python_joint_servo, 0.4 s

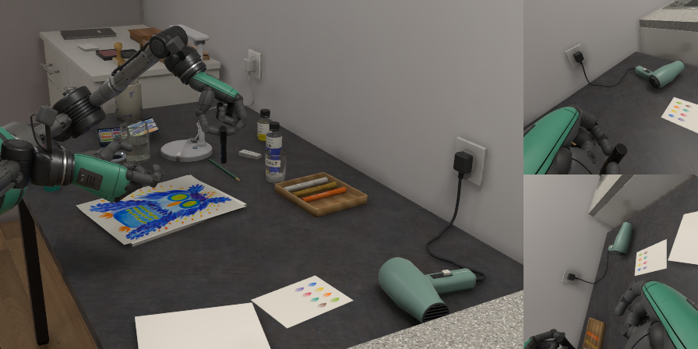R joints 137 15 -88 121 -146 66 18, 492 215 234, 27 96 2, 88 -24 -41, 32, tips 15 14 108, 15 80 109, 6 43 74, -10 40 66, -22 39 60. L joints -21 94 84 102 92 -83 47, 567 403 216, 15 -35 -92, -93 -37 -1, 3, tips 18 -33 107, 19 -57 109, 7 -45 63, -10 -42 56, -22 -42 51. Torso joints 39. Camera 1030 -812 666, -28 88 -38, 95 30 1
right.servo_j([2.399, 0.262, -1.528, 2.114, -2.541, 1.147, 0.317])
right.gripper.move(0.032)
right.move_thumb(0.015, 0.014, 0.108)
right.move_index(0.015, 0.080, 0.109)
right.move_middle(0.006, 0.043, 0.074)
right.move_ring(-0.010, 0.040, 0.066)
right.move_little(-0.022, 0.039, 0.060)
left.servo_j([-0.369, 1.646, 1.466, 1.784, 1.601, -1.440, 0.812])
left.gripper.move(0.003)
left.move_thumb(0.018, -0.033, 0.107)
left.move_index(0.019, -0.057, 0.109)
left.move_middle(0.007, -0.045, 0.063)
left.move_ring(-0.010, -0.042, 0.056)
left.move_little(-0.022, -0.042, 0.051)
torso.move(0.039)

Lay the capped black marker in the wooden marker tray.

right.servo_j([2.395, 0.285, -1.527, 2.132, -2.541, 1.142, 0.312])
right.move_thumb(0.015, 0.014, 0.109)
right.move_little(-0.021, 0.039, 0.060)
left.servo_j([-0.444, 1.744, 1.376, 1.530, 1.616, -1.312, 0.242])
left.gripper.move(0.000)
left.move_thumb(0.019, -0.049, 0.097)
left.move_index(0.021, -0.042, 0.099)
left.move_ring(-0.011, -0.041, 0.057)
left.move_little(-0.021, -0.041, 0.051)
